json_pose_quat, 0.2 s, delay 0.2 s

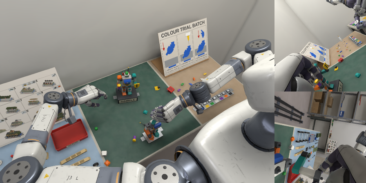R 364 25 238, 66 49 -56, -60 80 0, 5, tips 15 32 124, 16 59 126, 7 45 63, -11 43 56, -22 42 51. L 543 205 232, 5 -50 -87, -8 86 -50, 20, tips 15 -22 125, 15 -72 125, 6 -43 74, -10 -40 66, -21 -39 60. Base. Camera 40 340 960, 51 -34 -79, -50 -87 5
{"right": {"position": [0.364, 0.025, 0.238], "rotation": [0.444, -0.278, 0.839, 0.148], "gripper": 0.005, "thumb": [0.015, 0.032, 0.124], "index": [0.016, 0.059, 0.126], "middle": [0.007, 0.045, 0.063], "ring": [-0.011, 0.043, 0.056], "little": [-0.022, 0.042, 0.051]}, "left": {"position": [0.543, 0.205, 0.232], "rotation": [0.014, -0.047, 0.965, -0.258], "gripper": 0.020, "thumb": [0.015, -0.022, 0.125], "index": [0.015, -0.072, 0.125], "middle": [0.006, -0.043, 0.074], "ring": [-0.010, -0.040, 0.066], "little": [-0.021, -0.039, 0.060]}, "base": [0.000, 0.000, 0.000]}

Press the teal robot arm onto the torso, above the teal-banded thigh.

{"right": {"position": [0.365, -0.016, 0.239], "rotation": [0.475, -0.376, 0.759, 0.240], "gripper": 0.000, "thumb": [0.017, 0.045, 0.120], "index": [0.018, 0.046, 0.120], "ring": [-0.011, 0.044, 0.055]}, "left": {"thumb": [0.015, -0.022, 0.124], "index": [0.015, -0.071, 0.126], "little": [-0.022, -0.039, 0.060]}}
